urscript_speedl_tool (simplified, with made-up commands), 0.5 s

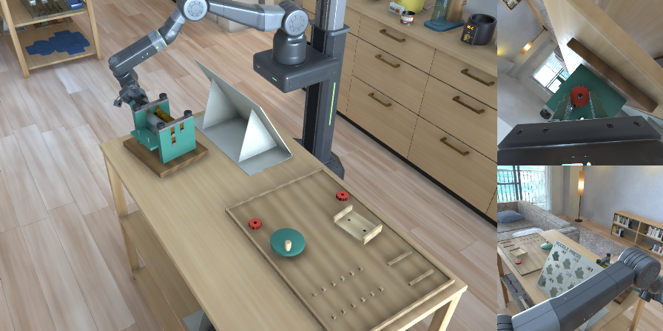R -396 984 1510, 38 30 -88, 53 71 47, 35. Base. Camera 1073, 0 63 78, 100 0 0

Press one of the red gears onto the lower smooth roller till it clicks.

speedl(in_tool([-0.011, 0.001, 0.023, 0.00, 0.00, 0.00]), a=5)
rq_move(205)
set_base([0.000, 0.000, 0.000])
